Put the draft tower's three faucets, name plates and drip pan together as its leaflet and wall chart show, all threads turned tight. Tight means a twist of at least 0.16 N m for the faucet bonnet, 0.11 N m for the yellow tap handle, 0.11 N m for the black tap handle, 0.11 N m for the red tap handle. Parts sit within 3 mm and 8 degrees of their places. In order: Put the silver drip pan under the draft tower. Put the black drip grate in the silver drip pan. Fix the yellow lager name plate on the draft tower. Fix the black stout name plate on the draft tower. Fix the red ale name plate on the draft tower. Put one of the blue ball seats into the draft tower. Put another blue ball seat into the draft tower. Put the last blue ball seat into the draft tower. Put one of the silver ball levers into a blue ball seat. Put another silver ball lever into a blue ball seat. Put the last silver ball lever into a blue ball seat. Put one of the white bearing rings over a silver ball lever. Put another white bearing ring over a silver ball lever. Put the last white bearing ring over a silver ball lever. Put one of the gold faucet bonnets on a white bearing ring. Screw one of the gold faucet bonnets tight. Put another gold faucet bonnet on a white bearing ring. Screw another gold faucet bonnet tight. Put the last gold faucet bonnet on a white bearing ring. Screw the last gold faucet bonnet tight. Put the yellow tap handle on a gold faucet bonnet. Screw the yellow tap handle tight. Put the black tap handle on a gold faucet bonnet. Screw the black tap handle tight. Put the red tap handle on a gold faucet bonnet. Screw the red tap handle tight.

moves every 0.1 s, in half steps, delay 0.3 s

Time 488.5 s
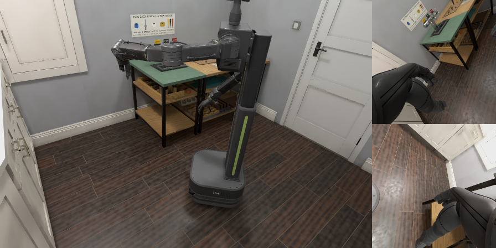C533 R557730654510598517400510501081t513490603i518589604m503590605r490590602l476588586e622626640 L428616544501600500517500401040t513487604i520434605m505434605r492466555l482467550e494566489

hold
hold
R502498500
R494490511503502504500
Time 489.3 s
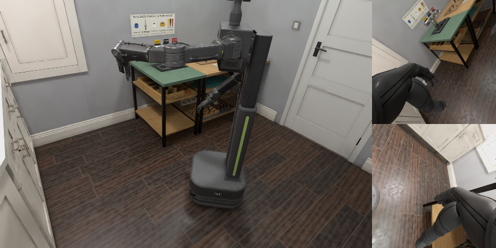C533 R556729653509598518400509500081t513490603i518589604m503590605r489590602l476588586e621626640 L428616541501600500519500402040t513487604i520434605m505434605r492466555l482467550e496566486

R427238703553514552500
R441196692562510553500
R456184656565504550500
R471208608562498543500
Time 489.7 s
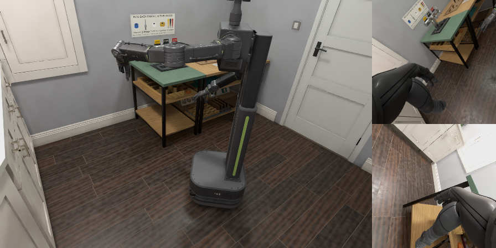C533 R545709674494595530401491508081t513490603i518589604m503590605r490590602l476588586e626622642 L428616541501600500519500402040t513487604i520434605m505434605r492466555l482467550e496566486

R482264563551496532500
R492344530535496522500
R496418513521498512500
hold
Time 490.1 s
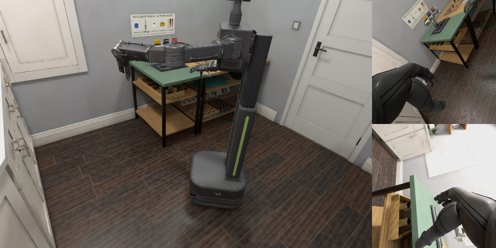C533 R535658703471575560408462503081t513490603i518589604m503590605r489590602l476588586e634613646 L428616541501600500519500402040t513487604i520434605m505434605r492466555l482467550e496566486

hold
hold
hold
hold
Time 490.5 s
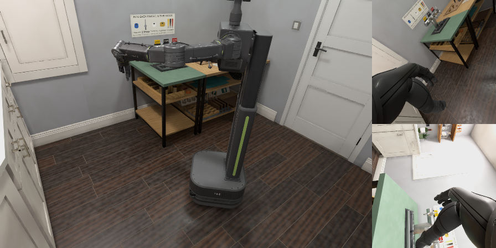C533 R534638707464562570411454495081t513490603i518589604m503590605r489590602l476588586e636610646 L428616541501600500519500402040t513487604i520434605m505434605r492466555l482467550e496566486

hold
R502500498
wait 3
E497501
E482503
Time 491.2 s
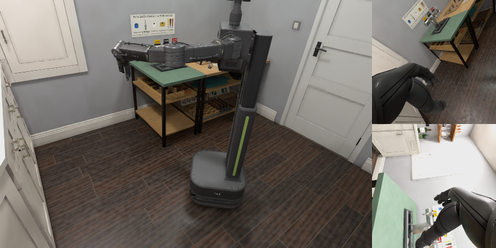C533 R534638707463561570412453495081t513490603i518589604m503590605r489590602l476588586e636610645 L428616541501600500519500402040t513487604i520434605m505434605r492466555l482467550e496566486

E454508
E419513
E388518
E367522
E358523
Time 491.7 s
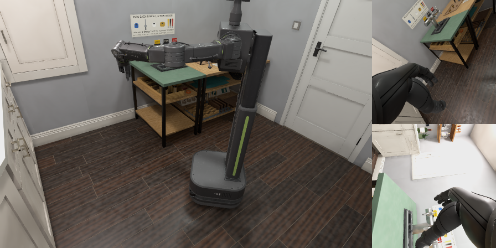C533 R534638707463561570412453495081t513490603i518589604m503590605r489590602l476588586e636610645 L428616541501600500519500402040t513487604i520434605m505434605r492466555l482467550e496566486

E363523
E380520
E409515
E445509
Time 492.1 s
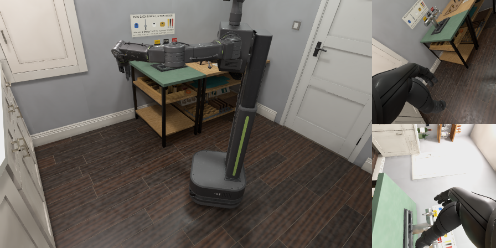C533 R534638707463561570412453495081t513490603i518589604m503590605r489590602l476588586e636610645 L428616541501600500519500402040t513487604i520434605m505434605r492466555l482467550e496566486

hold
hold
hold
hold
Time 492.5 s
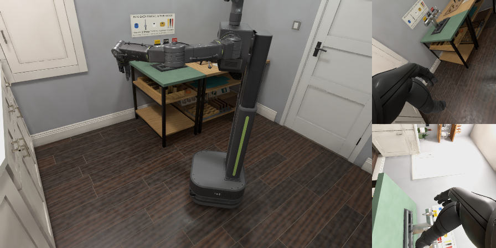C533 R534638707463561570412453495081t513490603i518589604m503590605r489590602l476588586e636610645 L428616541501600500519500402040t513487604i520434605m505434605r492466555l482467550e496566486

hold
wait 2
B503503503
B508509507
B514516511
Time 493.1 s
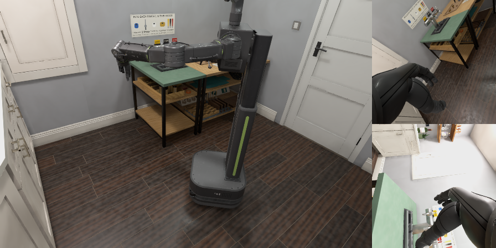C533 R534638707463561570412453495081t513490603i518589604m503590605r489590602l476588586e636610645 L428616541501600500519500402040t513487604i520434605m505434605r492466555l482467550e496566486

R498496493 B519522516
B524528520
B529534524
B533539528
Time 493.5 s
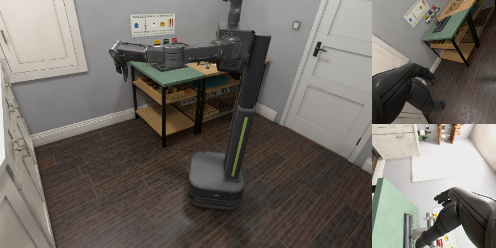C533 R526638702462561569412453493081t513490603i518589604m503590605r489590602l476588586e631610643 L425615534500600499521499402040t513487604i520434605m505434605r492466555l482467550e494566481

B537543531
B540546534
B542550536
B544553538
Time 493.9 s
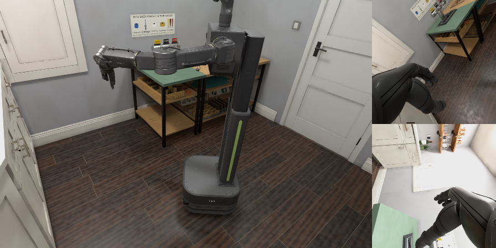C533 R502638683456561566413453486081t513490603i518589604m503590605r489590602l476588586e613610633 L414615507501600500528500404040t513487604i520434605m505434605r492466555l482467550e487566462

B545554539
B545554539
B545554539
B545553538
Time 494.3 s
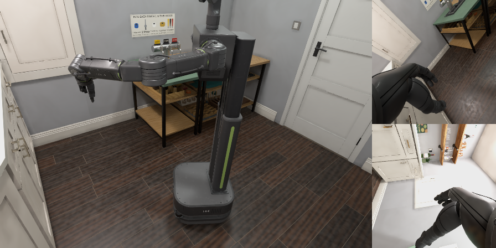C533 R469638653450561561415453476081t513490603i518589604m503590605r489590602l476588586e586610616 L401616468501600500539500408040t513487604i520434605m505434605r492466555l482467550e480566433

B543551537
B541549535
B538545533
B535541530
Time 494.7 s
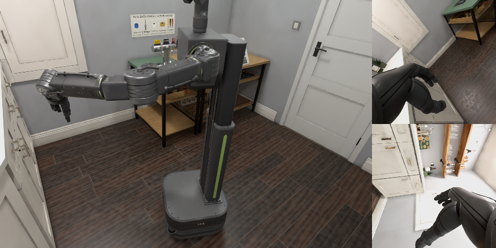C533 R436638613442561554419453465081t513490603i518589604m503590605r489590602l476588586e553610588 L392616421501600500550500414040t513487604i520434605m505434605r492466555l482467550e475566392

B530536526
B526530522
B521524518
B516518513
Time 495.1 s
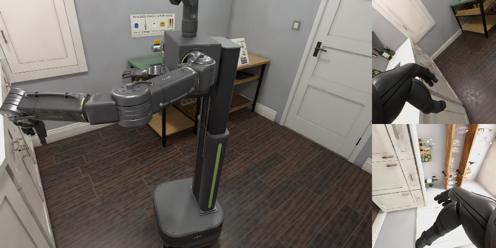C533 R416638582437561549422454458081t513490603i518589604m503590605r490590602l476588586e535610569 L390616387501600500558500419040t513487604i520434605m505434605r492466555l482467550e475566366

B511512508
B505506504
hold
hold
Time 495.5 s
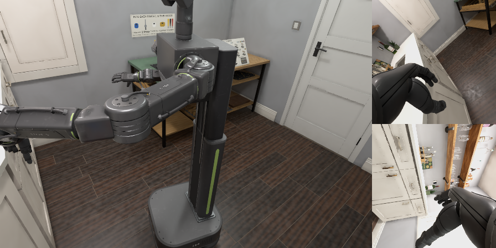C533 R408638567435561546424453455081t513490603i518589604m503590605r490590602l476588586e527610559 L390616372501600500561500421040t513487604i520434605m505434605r492466555l482467550e476566354

hold
hold
hold
hold
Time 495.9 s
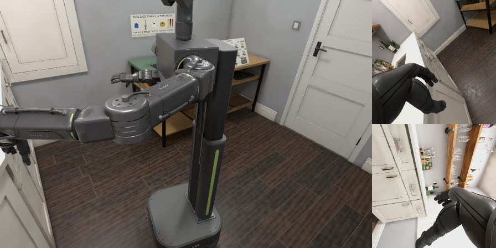C533 R408638567435561546424453455081t513490603i518589604m503590605r489590602l476588586e527610559 L390615372501600500562500421040t513487604i520434605m505434605r492466555l482467550e476566353

hold
hold
hold
hold
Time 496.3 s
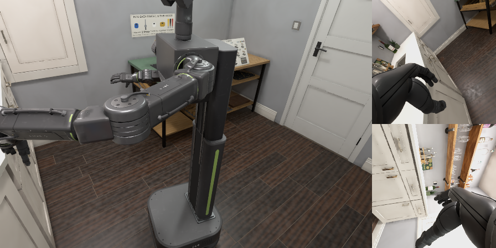C533 R407638567435561546424453455081t513490603i518589604m503590605r489590602l476588586e527610559 L390616371501600500562500421040t513487604i520434605m505434605r492466555l482467550e475566353

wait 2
R503504500 L503504500
R503510500e500512500 L503510500e500512500
R501520501e499522501 L503518500e500522500
R501528501e500530503 L501526501e499530501
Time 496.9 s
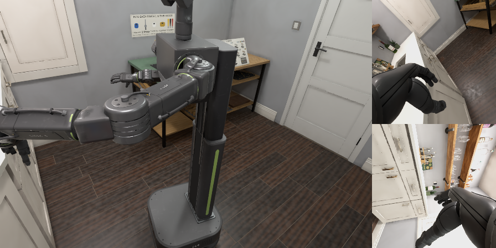C533 R407638567435561546424453455081t513490603i518589604m503590605r490590602l476588586e527610559 L390616371501600500562500421040t513487604i520434605m505434605r492466555l482467550e475566353

R501534501e499536501 L501534501e499536501
R503542500e500544500 L501542501e499544501
R503550500e500552500 L503550500e500552500
R503558500e499558499 L503558500e500558500
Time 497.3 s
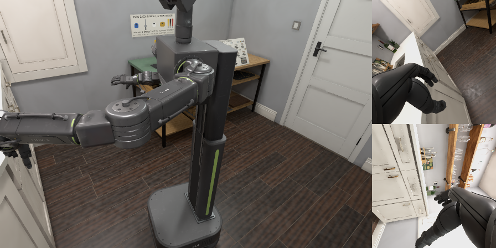C533 R407642567435561546424453455081t513490603i518589604m503590605r489590602l476588586e527613559 L390619371501600500562500421040t513487604i520434605m505434605r492466555l482467550e475569353

R501564501e499562496 L503564500e499560501
R501566501e497562494 L501564501e499560501
R501560501e499558499 L501558501e499558501
R501558501e500556500 L501556501e499558501
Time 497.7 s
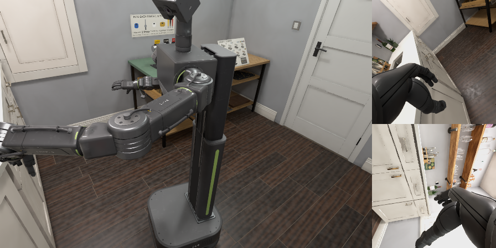C533 R408651567435561546424453455081t513490603i518589604m503590605r489590602l476588586e527621559 L390628371501600500562500421040t513487604i520434605m505434605r492466555l482467550e475578353

R503554500e499554501 L503554500e500556500
R503554500e499554501 L503552500e500554500
R501554499e499554501 L503552500e500554500
R500552500e499554501 L501550501e499554501
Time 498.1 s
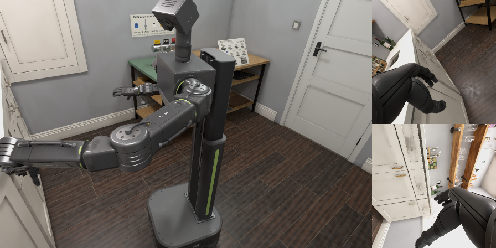C533 R408661567435561546424453455081t513490603i518589604m503590605r489590602l476588586e527631558 L390639371501600500562500421040t513487604i520434605m505434605r492466555l482467550e475588354

R501552501e499554499 L501552501e499554501
R501550501e500552500 L501550501e499552501
R503550500e500552500 L501550501e499552501
R503548500e499552501 L503548500e500552500
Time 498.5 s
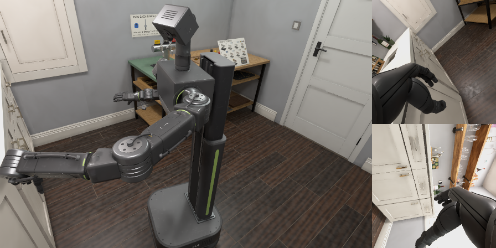C533 R407672567435561546424453455081t513490603i518589604m503590605r489590602l476588586e527643558 L390649371501600500562500421040t513487604i520434605m505434605r492466555l482467550e475599353

R501552501e499554501 L503552500e499554501
R501552501e499554501 L501552499e500554500
R500556500e499556499 L501554501e499556501
R501550499e499552501 L501550501e499552501
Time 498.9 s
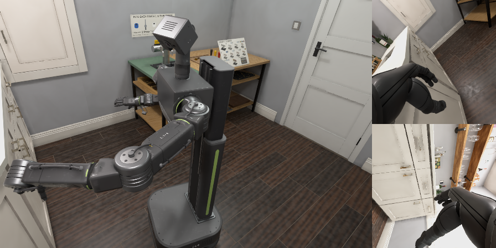C533 R408679567435561546424453455081t513490603i518589604m503590605r489590602l476588586e527649558 L390657371501600500562500421040t513487604i520434605m505434605r492466555l482467550e475606353

R503554500e500554500 L501552501e499552501
R501552501e500554503 L501550501e500552500
R501556501e500556500 L503554500e499556501
R501552501e499554501 L503552500e500556500
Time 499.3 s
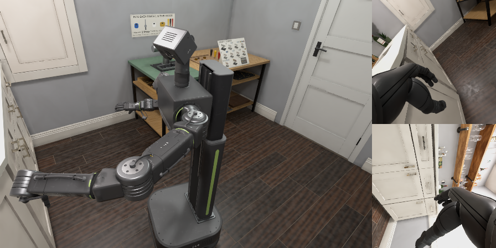C533 R407688567435561546424453455081t513490603i518589604m503590605r489590602l476588586e527659558 L390666371501600500562500421040t513487604i520434605m505434605r492466555l482467550e475615353

R501554499e499556499 L503556500e499556501
R501552499e500554500 L500552500e499554501
R501554501e499554499 L500554500e499554501
R501552501e500552500 L501550501e499552501
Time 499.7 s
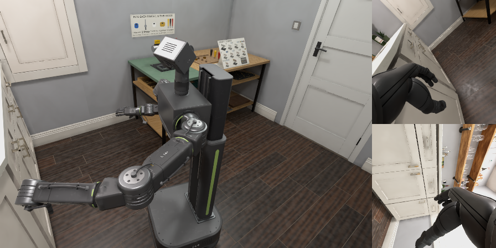C533 R408698567435561546424453455081t513490603i518589604m503590605r489590602l476588586e527668558 L390675371501600500562500421040t513487604i520434605m505434605r492466555l482467550e475624353

R501550501e499550501 L503548500e500552500
R500550500e499550501 L503548500e500550500
R501546499e499550501 L503546500e500550500
R501550501e500552500 L501550501e499552501
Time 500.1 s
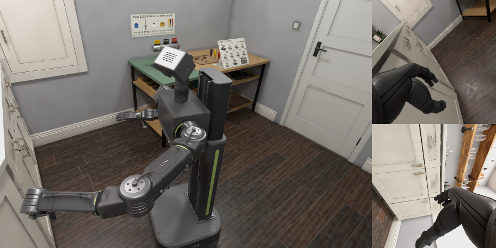C533 R408708567435561546424453455081t513490603i518589604m503590605r489590602l476588586e527679558 L390685371501600500562500421040t513487604i520434605m505434605r492466555l482467550e475635354

R501550501e500552500 L501550501e499552501
R501550501e500552500 L501550501e499552501
R501550499e500552500 L500550500e499552501
R501550499e500552500 L500550500e499552501
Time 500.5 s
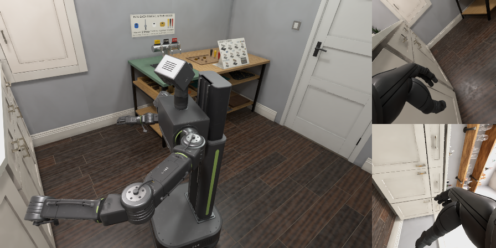C533 R408715567435561546424453455081t513490603i518589604m503590605r489590602l476588586e527685558 L390693371501600500562500421040t513487604i520434605m505434605r492466555l482467550e475642353

R501552501e500552500 L500550500e500552500
R501550501e499552501 L503548500e500550500
R501550501e499552501 L503550500e500552500
R500548500e500552503 L503548500e500552500
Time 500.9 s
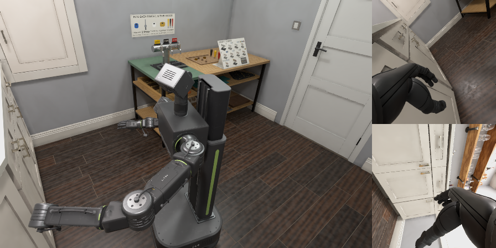C533 R408724567435561546424453455081t513490603i518589604m503590605r489590602l476588586e527694558 L390702371501600500562500421040t513487604i520434605m505434605r492466555l482467550e475650354

R500546500e500550503 L501544501e500550500
R501538501e500544506 L501538501e500544500
R503530500e501534504 L501530501e500536500
R503522500e500524503 L501522501e500526500
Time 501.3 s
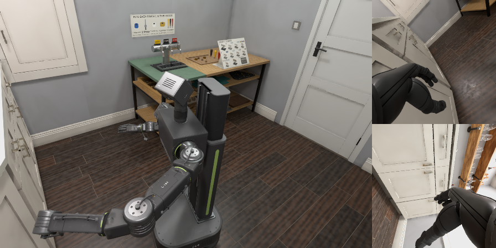C533 R407732567435561546424453455081t513490603i518589604m503590605r489590602l476588586e527703558 L390710371501600500562500421040t513487604i520434605m505434605r492466555l482467550e475659353

Re500514500
R500506500
hold
hold
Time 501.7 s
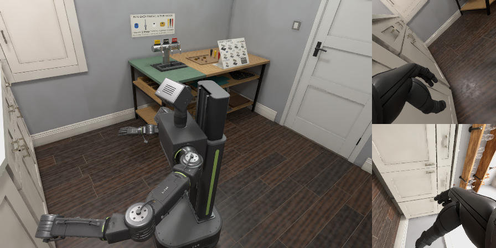C533 R408737567435561546424453455081t513490603i518589604m503590605r489590602l476588586e527709559 L390715371501600500562500421040t513487604i520434605m505434605r492466555l482467550e475666353

L501502499
hold
hold
hold
R501504501 L501502501
